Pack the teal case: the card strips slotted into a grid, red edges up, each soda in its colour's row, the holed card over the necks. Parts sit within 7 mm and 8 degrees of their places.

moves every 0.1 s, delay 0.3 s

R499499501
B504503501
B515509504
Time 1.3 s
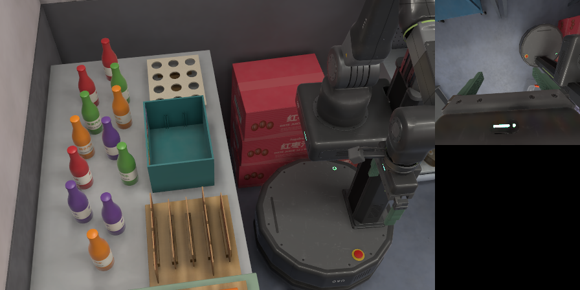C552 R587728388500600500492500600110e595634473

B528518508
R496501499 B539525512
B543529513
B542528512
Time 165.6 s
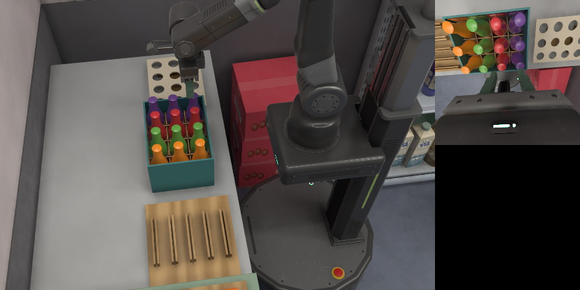C552 R480752491500600499486500599046e549632478

R500500500
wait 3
B497501500
B489504500
B478509500
R503499499 B466515500
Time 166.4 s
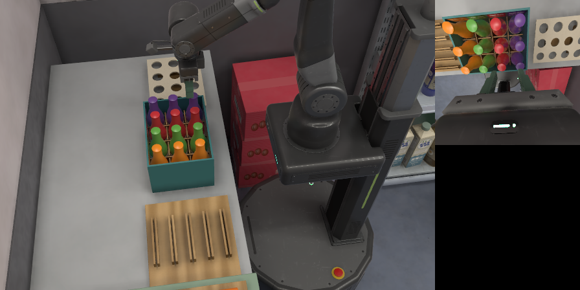C552 R480752491500600499486500599046e549632478

B456519499
B449522499
B444523499
B441525500
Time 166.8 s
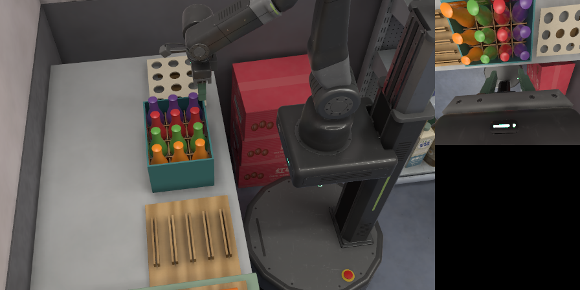C552 R494753487500600499486501599046e563632475

B441525500
B443524500
B448522499
B455519499
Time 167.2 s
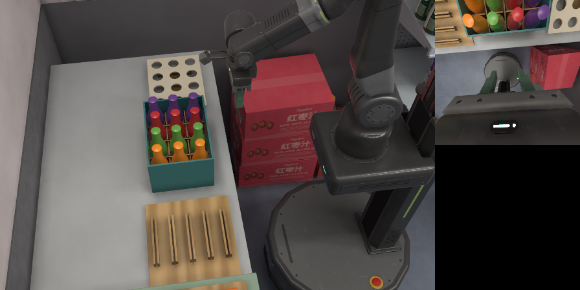C552 R521752480500600499486500599046e589633467

B464515500
B474511500
B486506500
hold
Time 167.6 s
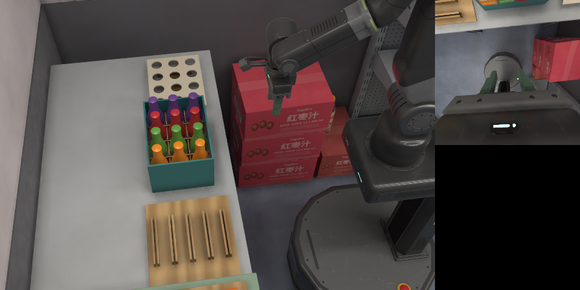C552 R542752474499600500486500599046e610632462

hold
hold
hold
hold
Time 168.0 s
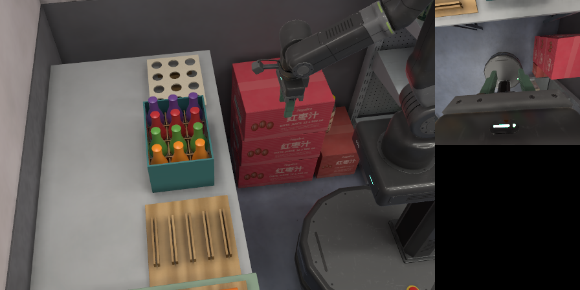C552 R545753473500600500486500599046e614633461

R496504507500499504472
R490509516500498509500
R485513524501497513500
R481516530503496516500
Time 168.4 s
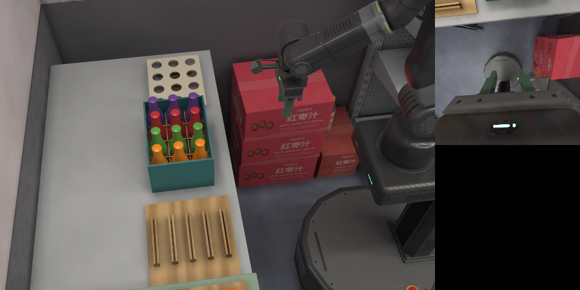C552 R544753474498600500486500599046e613633461

R479518534504495517500
R478519535506495517500
R478519536508495517500
R478518536509495517500
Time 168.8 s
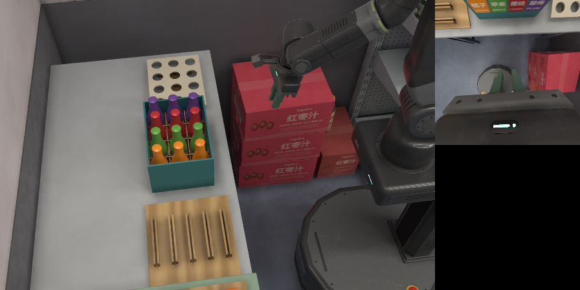C552 R537760487476597502481494598018e608634464

R478518537510495516500
R479518536511494515500
R481516534512493513500
R483514532513492511500
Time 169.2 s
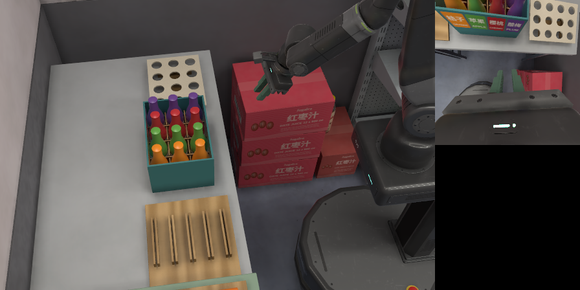C552 R527768502453588511477476594018e596638470

R484513530514491509500
R485513527514490509500
R486512525513489508500
R487511524513488508500
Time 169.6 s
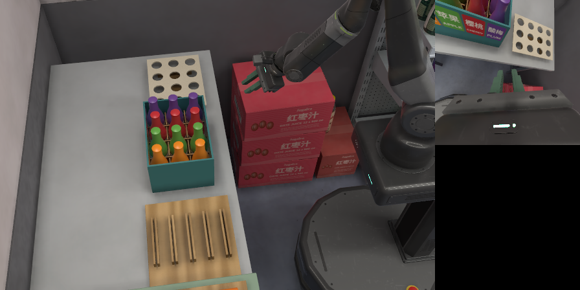C552 R519775516438576519471455585018e582645479

R487511523513488508500
R487511522512489509500
R487510521512489509500
R487509521512488509500
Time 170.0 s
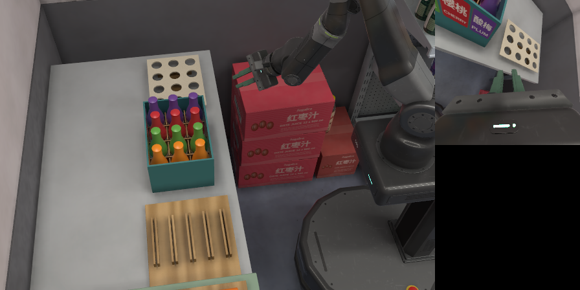C552 R513780527426564521464437568018e572655490

R488509520511488510500
R489509519510489510500
R489509518510489511500
R489507517511489512500
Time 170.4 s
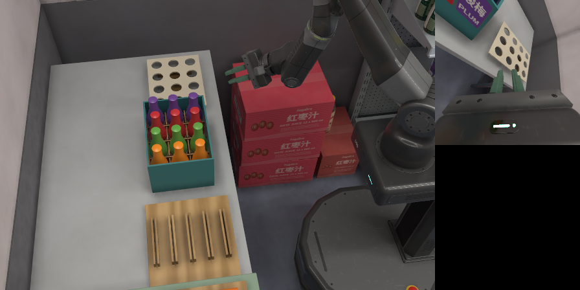C552 R507785536415550517463421550018e565667504

R490507516510490512500
R491507516510490512500
R491506515510490512500
R491505514510490512500
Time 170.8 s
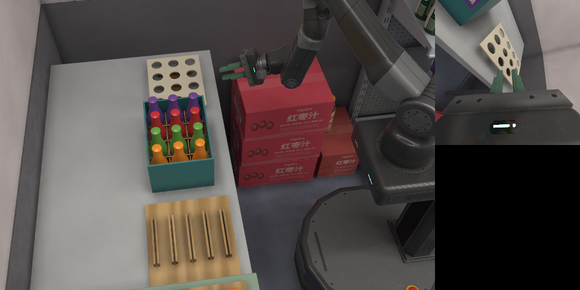C552 R502789544406534509471410531018e562680518

R492505513509490513500
R493505512509490513500
R495504511509491512500
R496503508508493510500
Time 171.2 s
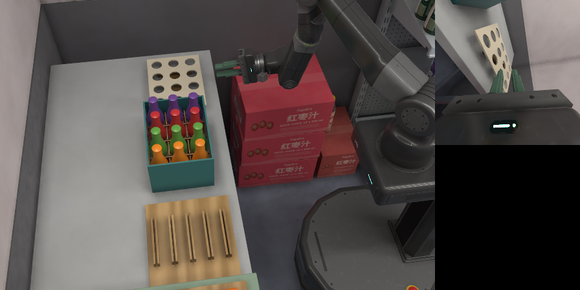C552 R498792551401516498484402514018e563695530

R497502506505495507500
R498501503503497505500
R500500501
R501499500501500501500
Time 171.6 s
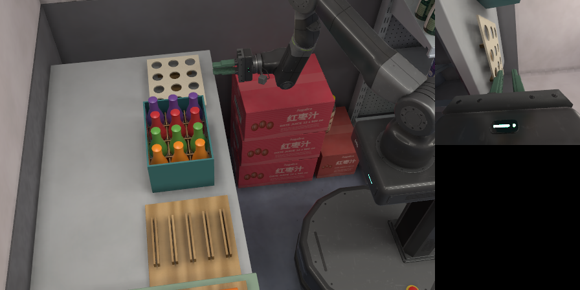C552 R495794555401502488498400502018e564706537

hold
hold
R499511499
R496522499
R490526498500499499500
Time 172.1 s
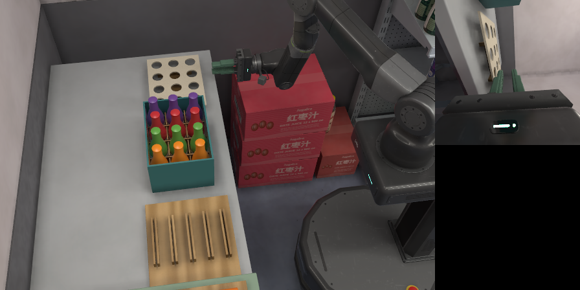C552 R495794555401500487500400500018e564707538

R483522496
R479513495500500500500
R478503495
R481499496
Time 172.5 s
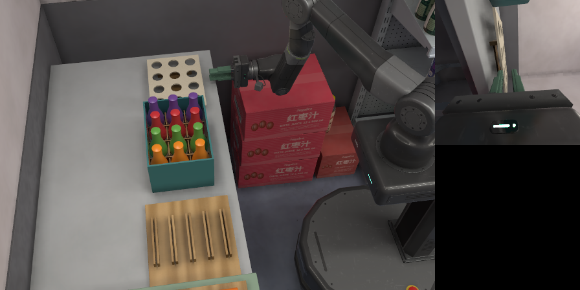C552 R491804555401501486499400500018e560717538

R485499498
R492499498
hold
hold
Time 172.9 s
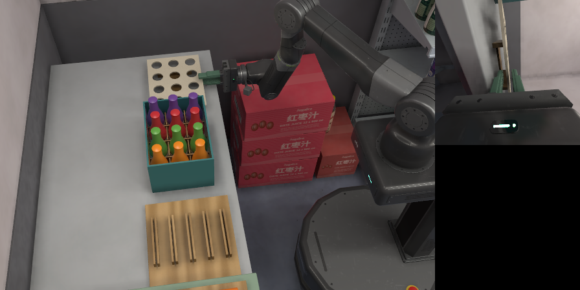C552 R482805554401500486500400500018e556720534

R501498500500500500482
hold
hold
hold
hold
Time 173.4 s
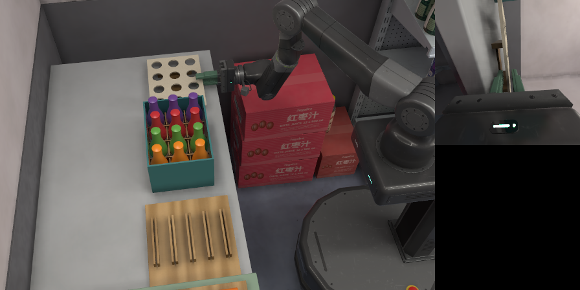C552 R481805553401500486500400500018e555720534

hold
R501497499
R501488499
R501475499
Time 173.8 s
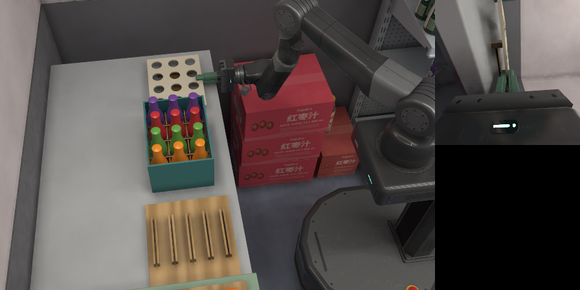C552 R481805553401500486500400500004e555720534

R501461499
R501452498
R501448495
R501448490
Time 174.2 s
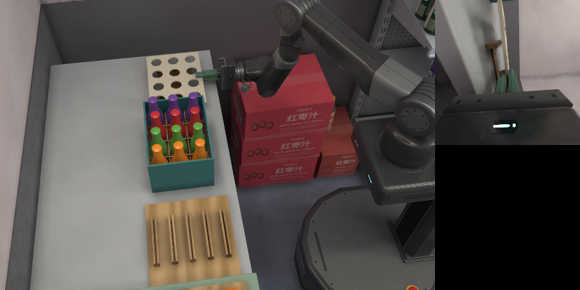C552 R481798553401501486499400500004e557711532

R502451481
R504456472
R504465462
R505473456
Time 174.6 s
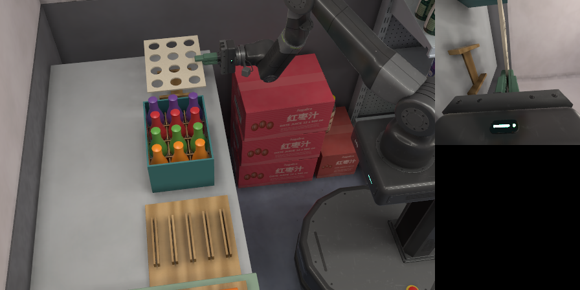C552 R481777551401501486499400500004e561691525

R505483451
R506490448
R505496447
R505498447
